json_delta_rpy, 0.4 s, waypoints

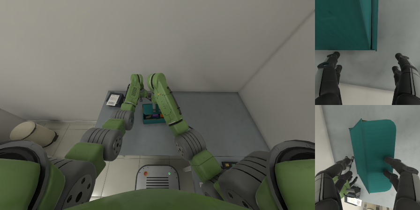R 529 3 206, 20 0 -98, -98 -2 -20, 80, tips 19 -48 146, 18 48 147, -18 48 146, -18 -48 147. L 656 110 64, 4 -12 -99, -2 99 -12, 126, tips 19 74 146, 18 -74 147, -18 -74 147, -18 74 147. Base. Head 0 55. Camera 105 0 799, 57 0 -82, 0 -100 0

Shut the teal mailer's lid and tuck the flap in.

{"right": {"position": {"x": 5.0, "y": 0.3, "z": -34.8}, "rotation": {"roll": 0.0, "pitch": -2.6, "yaw": 0.0}, "thumb": {"thumb_x": 0.0, "thumb_y": -0.7, "thumb_z": 0.4}, "index": {"index_x": 0.0, "index_y": -0.4, "index_z": 0.1}, "middle": {"middle_x": 0.0, "middle_y": -0.5, "middle_z": 0.2}, "ring": {"ring_x": 0.0, "ring_y": -0.3, "ring_z": 0.0}}, "left": {"position": {"x": 0.5, "y": 0.2, "z": -0.4}, "thumb": {"thumb_x": 0.0, "thumb_y": 0.5, "thumb_z": 0.5}, "index": {"index_x": 0.0, "index_y": 0.1, "index_z": 0.1}, "middle": {"middle_x": 0.0, "middle_y": 0.1, "middle_z": 0.1}}, "base": {"forward": 0.1, "left": 0.0, "turn_left": 0.0}}
